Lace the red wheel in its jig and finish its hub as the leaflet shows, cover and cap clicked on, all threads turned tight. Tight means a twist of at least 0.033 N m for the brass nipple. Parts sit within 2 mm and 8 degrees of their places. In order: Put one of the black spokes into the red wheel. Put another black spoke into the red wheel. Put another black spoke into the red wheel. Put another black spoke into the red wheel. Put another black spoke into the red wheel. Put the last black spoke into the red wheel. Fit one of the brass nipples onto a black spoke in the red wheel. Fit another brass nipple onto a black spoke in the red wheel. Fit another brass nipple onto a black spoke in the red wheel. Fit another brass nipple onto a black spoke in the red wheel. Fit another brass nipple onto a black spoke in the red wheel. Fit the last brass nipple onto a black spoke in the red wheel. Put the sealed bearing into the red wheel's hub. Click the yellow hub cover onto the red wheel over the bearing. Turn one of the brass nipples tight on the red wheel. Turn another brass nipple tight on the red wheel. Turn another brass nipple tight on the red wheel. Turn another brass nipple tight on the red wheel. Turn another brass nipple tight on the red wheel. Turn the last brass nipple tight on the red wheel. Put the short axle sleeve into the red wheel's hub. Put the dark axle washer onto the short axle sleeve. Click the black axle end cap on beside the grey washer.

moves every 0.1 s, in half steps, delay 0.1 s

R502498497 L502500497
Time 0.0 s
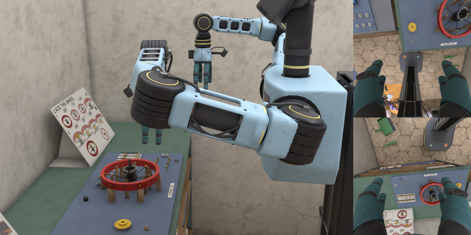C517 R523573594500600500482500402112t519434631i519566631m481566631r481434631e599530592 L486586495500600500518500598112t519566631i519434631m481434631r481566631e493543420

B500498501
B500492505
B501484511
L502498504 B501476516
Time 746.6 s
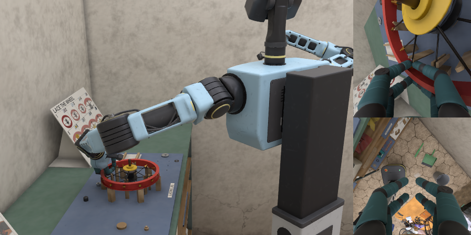C517 R600586640500600500580500561013t519486631i519515631m481515631r481486631e667560619 L432649574512573567481568430000t518507629i519492630m481495628r481506628e462580476

L502496501475508522500t501497499i500509496m500505498r500495498
Lm500504498r500496498
Lt500497499
Lt500495498i500511495m500507497r500493497
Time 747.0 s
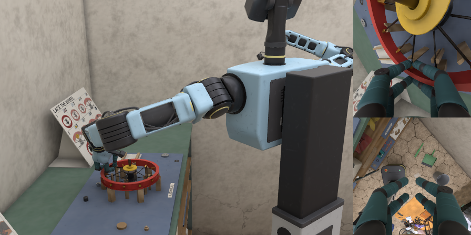C517 R600586640500600500580500561013t519486631i519515631m481515631r481486631e667560619 L432648574506583555469554422000t519508630i519491630m481495629r481507629e461579478

Lt500493497i500514493m500510495r500490495
Lt500492496i500517492m500512494r500487494
Lt500495498i500510496m500507497r500492497
Lt500499500i500502500m500501500r500499500
L501498498496502502500t500502500i500498500m500498500r500502500
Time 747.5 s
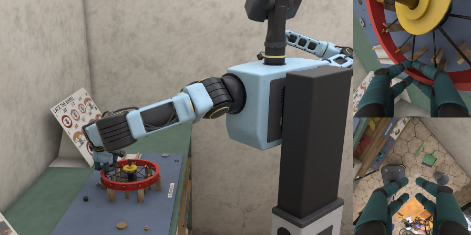C517 R600586640500600500580500561013t519486631i519515631m481515631r481486631e667560619 L432648574505584555469553421000t519507629i519491630m481495628r481507629e461579478

L502492497488506509500t500502500r500501500
L507488500473512521500i500500499r500500499
L510484506449522537500t500502500i500499499m500498500r500501500e484498552
L513486513427530553500e479506591
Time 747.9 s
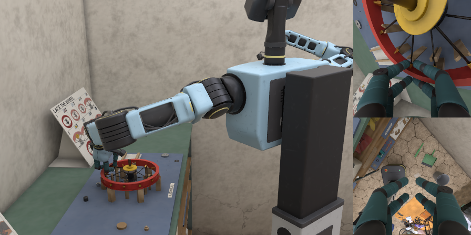C517 R599586639500600500580500561013t519486631i519515631m481515631r481486631e667560619 L432648574503587549464547419004t519509630i519488630m481493629r481508629e460579479

L515488521411534565500
L513494525401536568500t500501501i500501501m500498501r500501501
L513500525400536567500i500501501r500501501
L512504522405534561500t500501501i500500501m500498501r500502501
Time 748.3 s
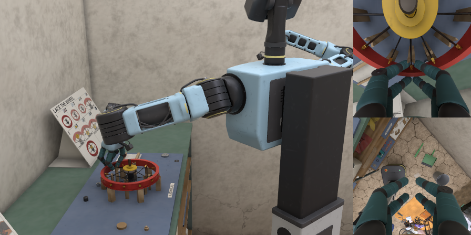C517 R599586639500600500580500561013t519486631i519515631m481515631r481486631e667560619 L434647576477597506441491420007t519511630i519488630m481491629r481509629e457581497

L509506515423528549500t500501500m500498501r500502501
L506508509442520537500t500501500m500498501r500502501
L501508503464512524500t500501500i500499500m500498501r500502501
L500506500480508513500t500499500i500501499m500500501r500500501
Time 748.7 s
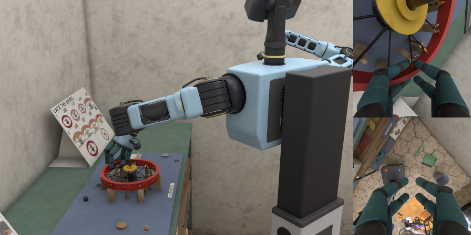C517 R600586640500600500580500561013t519486631i519515631m481515631r481486631e668560619 L435648578446577468440437450008t519512631i519488631m481489630r481511630e462585523

L499504497490504505500t500498499i500505498m500503499r500496499
hold
L499502497t500498499m500504498
Li500502500m500502499
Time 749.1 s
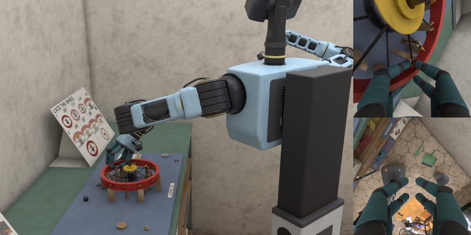C517 R600586640500600500580500561013t519486631i519515631m481515631r481486631e668560619 L435649578442573464442432456003t519511630i519491629m481490630r481509630e463585525

hold
Lt500499500
hold
hold
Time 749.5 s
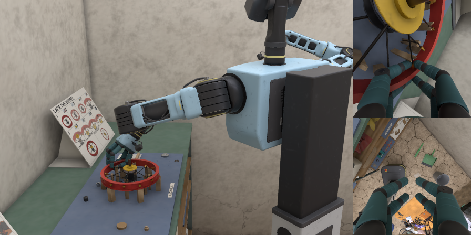C517 R600586640500600500580500561013t519486631i519515631m481515631r481486631e668560619 L435649578442573464442432456002t519510630i519492630m481492629r481508630e463585525

Lt500496499i500506498m500505499r500495498
Lt500490496i500514493m500513494r500487493
L499500497503498499500t500490495i500515492m500514493r500486492
L500498496509496496500t500494497i500510495m500508496r500492496
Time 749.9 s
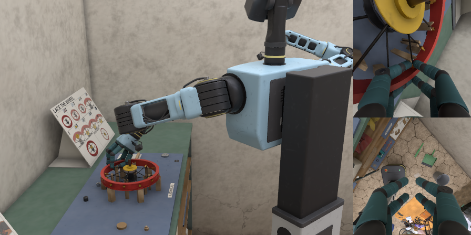C517 R600586640500600500580500561013t519486631i519515631m481515631r481486631e668560619 L435649578442573464442432455000t519509630i519493629m481494629r481506629e463586525

L499496494520494491500t500494498i500510496m500507497
L495494492531490484500
L494494491540488478500
L495494490545486474500t500492497i500512495m500510496r500490496
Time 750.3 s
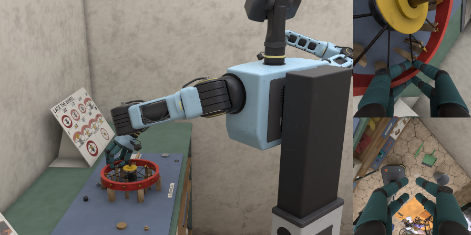C517 R600587640500600500580500561013t519486631i519515631m481515631r481486631e668560619 L434648578450582473439445443000t519509630i519493630m481494629r481506629e461585518

L493494489546484472500t500491496i500515492m500512494r500487494
L493494489546484472500t500489495i500518490m500515492r500485492
L493496489546482472500t500487494i500520488m500517490r500482490
L493496489546482472500t500486493i500523486m500520488r500480488e492486429
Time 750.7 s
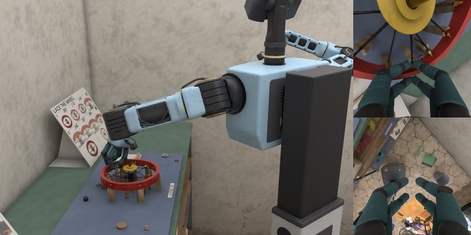C517 R600586640500600500580500561013t519486631i519515631m481515631r481486631e668560619 L434648577464593490438469428000t519508630i519493630m481495629r481506629e459583509

L493498489546482472500t500485492i500524485m500521487r500478487
L493498489546484472500
L494500487545484469500
L494500487545484469500r500479487
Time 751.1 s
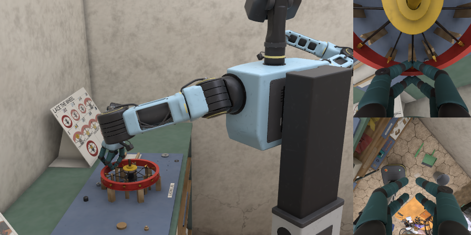C517 R600586640500600500580500561013t519486631i519515631m481515631r481486631e668560619 L433648576480597513444499417000t519508629i519493630m481495629r481505629e458581496

L494500487545484469500
L494502487545484469500
L494502487543482468500
L494504487543482468500
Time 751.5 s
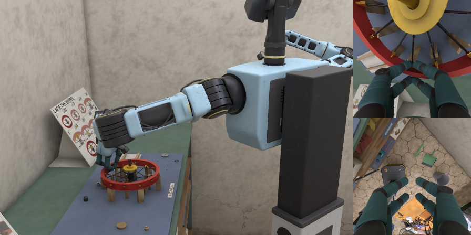C517 R599586640500600500580500561013t519486631i519515631m481515631r481486631e668560619 L433648575496593537455531416000t518507629i519493630m481495629r481505629e459580485

L495504490540484470500
L495504490535486474500
L495502492526490481500
L497502493516494489500
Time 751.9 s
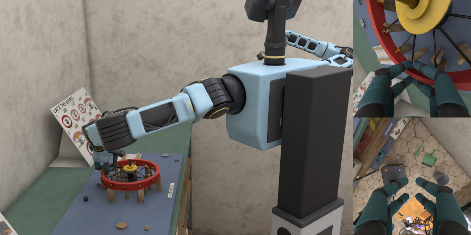C517 R599586639500600500580500561013t519486631i519515631m481515631r481486631e667560619 L432648574507582556470555422000t518507629i519492630m481495629r481505629e461579478

Lt500487494i500526484
hold
hold
Lt501490495i500522487m500517490r500483490
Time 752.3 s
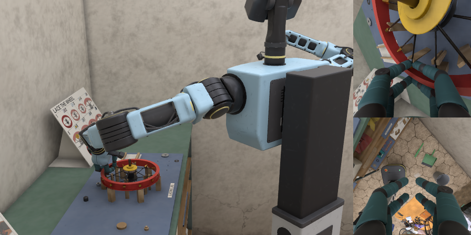C517 R600586640500600500580500561013t519486631i519515631m481515631r481486631e667560619 L432648574508579560474560425000t518507629i519492630m481495629r481505629e461579477

Lt500494498i500509496m500509496r500491496
Lt500499500i500501500m500501500r500499500
Lt500499500i500501500m500501500r500499500
Lm500501499r500499499
Lt500499500
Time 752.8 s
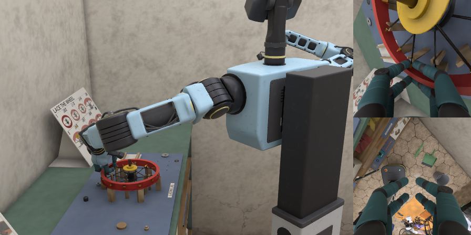C517 R599586639500600500580500561013t519486631i519515631m481515631r481486631e667560619 L432648574508579560474560425002t518507630i519489631m481493630r481507630e461579477

Lm500502499r500498499
Lt500499499i500504498
Li500505498
hold
Li500506497
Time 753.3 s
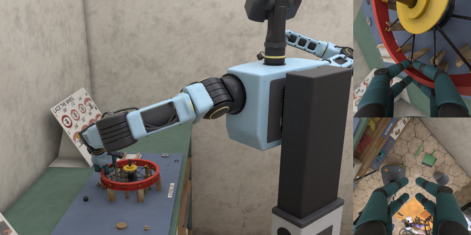C517 R599586640500600500580500561013t519486631i519515631m481515631r481486631e667560619 L432648574508579560474560425002t518508629i519490631m481493629r481507630e461579477

hold
Li500507497
Li500507497
Lt500498499
Li500508497
hold
Li500509496
hold
Li500510496
Lt500497499
Li500510496
L500496500494502506500i500510496
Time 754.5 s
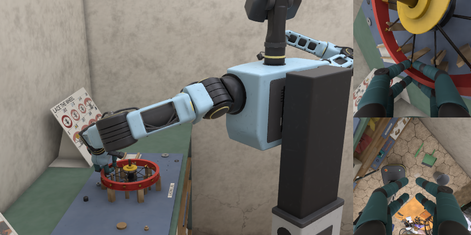C517 R600586640500600500580500561013t519486631i519515631m481515631r481486631e667560619 L432648574508579560474560425001t518508629i519490631m481493629r481507630e461579477

L503494502484506514500i500511495
L504492505474510519500
L504494505469512523500
L502494504474510519500t500496499i500511495
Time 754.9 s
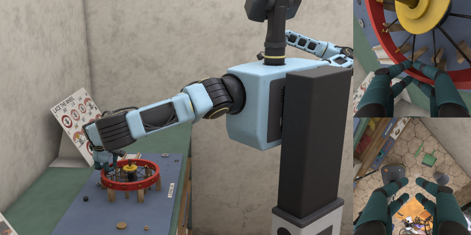C517 R599586639500600500580500561013t519486631i519515631m481515631r481486631e667560619 L432648575504585552466550420000t518508629i519491630m481493629r481507630e461579478

hold
L501498498494502506500
L501498498t500499500i500507497m500498501r500502501
Lt500502501i500501500m500501502r500498502
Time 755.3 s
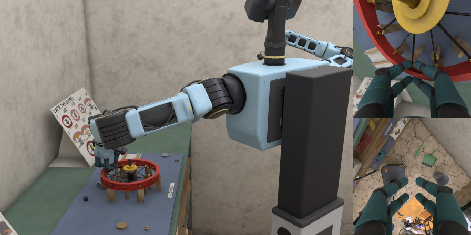C517 R599586640500600500580500561013t519486631i519515631m481515631r481486631e667560619 L432648575500590544460540418000t518508630i519492630m481493629r481507630e460579481

Li500498501
Lt500502501m500503501
Lt500497499i500505498m500505497r500495497
Lt500488495i500517492m500516491r500484491
Lt501482491i500526485m500525484r500474483
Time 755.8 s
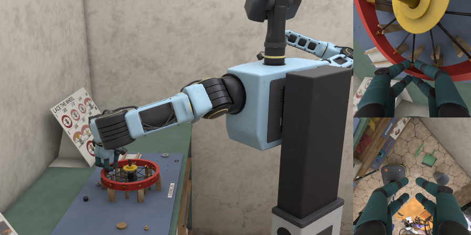C517 R599586639500600500580500561013t519486631i519515631m481515631r481486631e667560619 L432648575499590544460540418004t518510631i519490631m481493632r481506632e460579481

L501500498504498498500t501482491i500527484m500526483r500474483
L500500496511496493500t500484491
L500502493518494486500
L500502493528490477500m500525484
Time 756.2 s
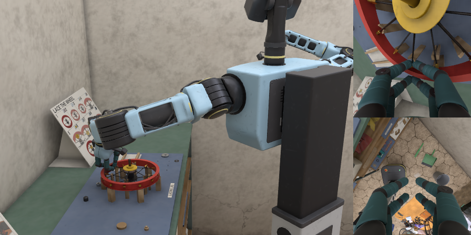C517 R599586640500600500580500561013t519486631i519515631m481515631r481486631e667560619 L432648575500589546461542418000t519507630i519493630m481495630r481505630e460579481

L498504492533488473500
L498504492537486471500
L498504492535486474500
L497502493529488480500
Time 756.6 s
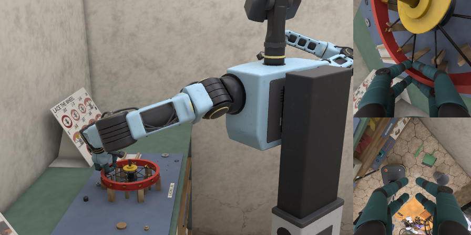C517 R599586639500600500580500561013t519486631i519515631m481515631r481486631e667560619 L432648574509579561474561425000t518507629i519492631m481495630r481505630e461579477

L499500494519492488500t501485493i500528483
L499500497
hold
L500500500501500498500
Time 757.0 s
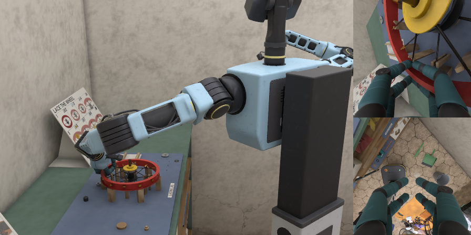C517 R599586639500600500580500561013t519486631i519515631m481515631r481486631e667560619 L432648574512569571484572433000t518507630i519492631m481495630r481505630e462580475

hold
hold
hold
Lt500489495i500521489m500518490r500481490
Lt500497499i500506498m500506498r500494498
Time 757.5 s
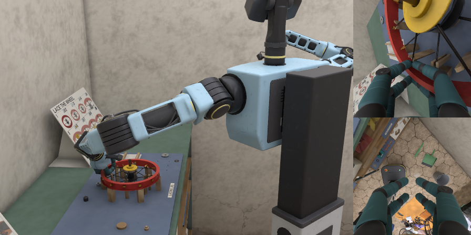C517 R599586639500600500580500561013t519486631i519515631m481515631r481486631e667560619 L432648574513569571484572432000t518507630i519492631m481495630r481505630e462580475

L501500498503500499500t500501500i500499500m500499500r500501500
Lt500502500i500498500m500498500r500501500
Lr500501499
hold
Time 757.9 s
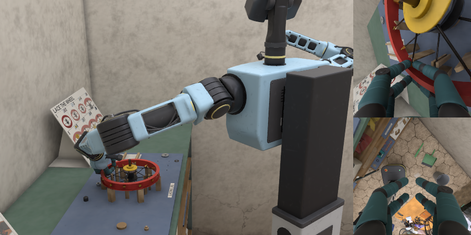C517 R600586639500600500580500561013t519486631i519515631m481515631r481486631e667560619 L432648574513569571484572433002t518508630i519490631m481492631r481507631e462580475

hold
hold
Li500499500
hold
hold
Lt501501500
hold
L501500498500500500500
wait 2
L501500498t500501499
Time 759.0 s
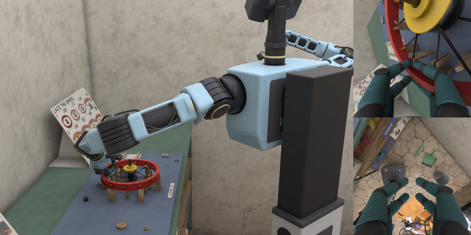C517 R599586640500600500580500561013t519486631i519515631m481515631r481486631e667560619 L432648574513569571484572432002t518509630i519490631m481492630r481507630e462580475

L501498498500500500500i500499500
hold
Lt500501500
L501500498
Lt500503501i500497500m500498500r500502500
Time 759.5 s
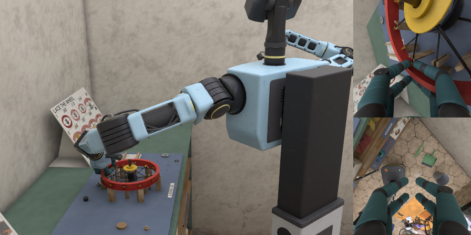C517 R599586639500600500580500561013t519486631i519515631m481515631r481486631e667560619 L432648574513570570484572432003t518509629i519490631m481492630r481507630e462580475

hold
Lt500504501i500496500
hold
Lt500504501
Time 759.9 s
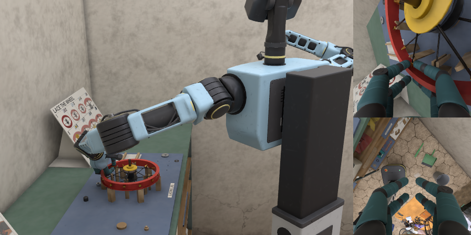C517 R599586639500600500580500561013t519486631i519515631m481515631r481486631e667560619 L432648574513570571484572432005t518510629i519489630m481490630r481509630e462580475

Li500496501
Li500496502
hold
Lt500504502
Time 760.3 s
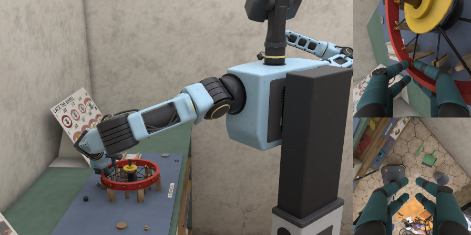C517 R600586639500600500580500561013t519486631i519515631m481515631r481486631e667560619 L432648574513570570484572432006t518510629i519488630m481490630r481509630e462580475

hold
L501500498t500506502i500494502m500499500r500501500
L501488491503500499500t500506501
L500470486503502502500
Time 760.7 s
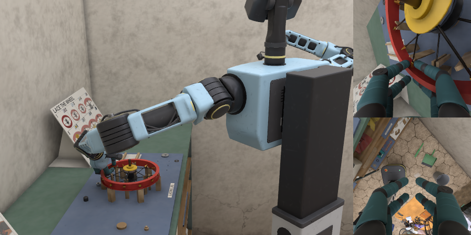C517 R599586639500600500580500561013t519486631i519515631m481515631r481486631e667560619 L432648574513570570484572432007t518511630i519488631m481490630r481509630e462580475

L506442487501510506500r500501500
L515420498495524511500t500498500i500501499m500498500r500503500
L534434514489550526500i500502499m500497500r500504500
L549460528482576541500i500503499
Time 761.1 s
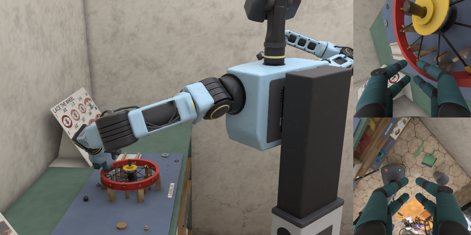C517 R599586639500600500580500561013t519486631i519515631m481515631r481486631e667560619 L433640572515570570479571433017t518516631i519483632m481489630r481511630e462576472

L559484537479592553500
L563494539476596561500m500498500
L564496537475594567500t500501501r500501501
L565494536476590572500t500501501
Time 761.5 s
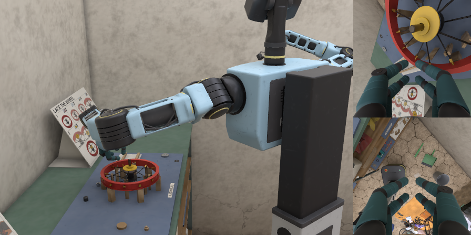C517 R599586640500600500580500561013t519486631i519515631m481515631r481486631e667560619 L442636577524583551432552449012t518514631i519485631m481486631r481514630e460578480

L566494534477584575500t500501500
L564496533479578576500
L555506529481564568500
L542518524487550555500
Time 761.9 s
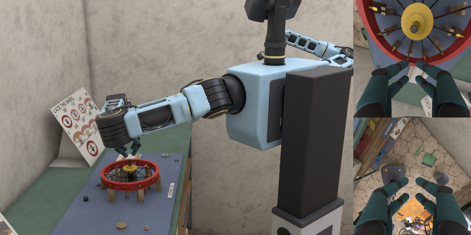C517 R599586639500600500580500561013t519486631i519515631m481515631r481486631e667560619 L453635583505595531401509489013t518515631i519486631m481485631r481515631e458581489

L527530514491530534500
L512534507
L503534502
L500530500
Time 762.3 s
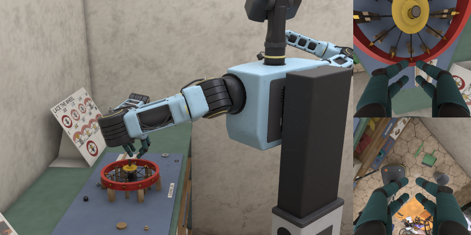C517 R600586640500600500580500561013t519486631i519515631m481515631r481486631e667560619 L458640586487596525402484512013t518515631i519486631m481485631r481515631e458584496

L500520500
L501510498
hold
hold
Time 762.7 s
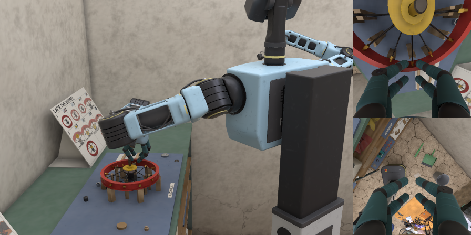C517 R599586640500600500580500561013t519486631i519515631m481515631r481486631e667560619 L457644586487596525402484512013t518515631i519486631m481485631r481515631e459585496

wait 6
L498502499501500498500
L494504501500498496500
L493508503500496488500
L493510503500494486500i500501500r500499500
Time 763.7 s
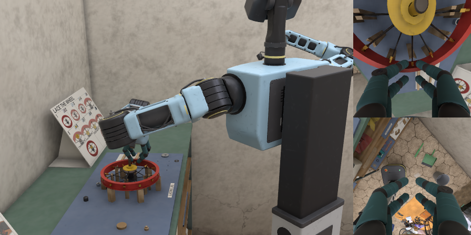C517 R600586640500600500580500561013t519486631i519515631m481515631r481486631e667560619 L457644586488596525402485512013t518515631i519486631m481485631r481515631e459585496

L496510502500494481500t500497499i500506498m500504499r500494498
L496510502500494481500t500498500i500501500m500502501r500498500
L497508501500496486500t500497499i500505498m500504499r500495498
L497504501499496490500t500501500i500499500m500499500r500501500
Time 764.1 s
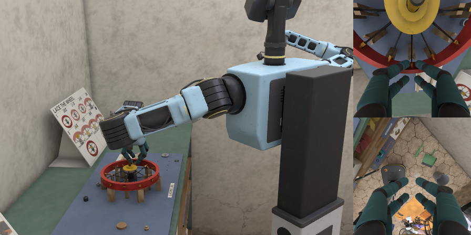C517 R599586640500600500580500561013t519486631i519515631m481515631r481486631e667560619 L456646587498597524400496508008t518513631i519488631m481487631r481512631e459586498

L499502502t501500500m500500501
Li500498501m500499501r500502501
L502502501501500498500t500500501
hold
